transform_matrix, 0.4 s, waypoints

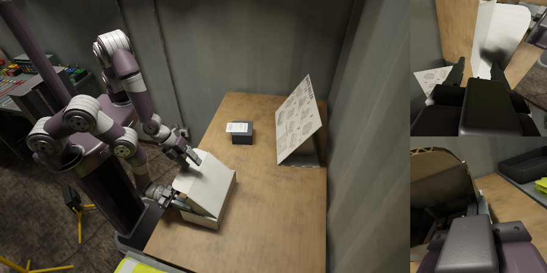R 473 -118 108, 99 -10 -5, -11 -99 -11, 6. L 459 -5 235, 55 2 -83, -84 0 -55, 61. Base. Camera 802 -521 928, -34 66 -67, 93 35 -13
right matrix: 0.041 -0.107 0.993 0.473 -0.111 -0.989 -0.101 -0.118 0.993 -0.107 -0.052 0.108; gripper: 0.006
left matrix: 0.012 -0.835 0.550 0.459 -1.000 -0.001 0.019 -0.005 -0.015 -0.550 -0.835 0.235; gripper: 0.061
base: 0.000 0.000 0.000

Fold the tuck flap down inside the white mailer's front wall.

right matrix: 0.044 -0.113 0.993 0.474 -0.113 -0.988 -0.107 -0.118 0.993 -0.108 -0.056 0.110; gripper: 0.000
left matrix: 0.012 -0.867 0.498 0.464 -1.000 -0.001 0.021 -0.004 -0.018 -0.498 -0.867 0.187; gripper: 0.062
base: 0.000 0.000 0.001
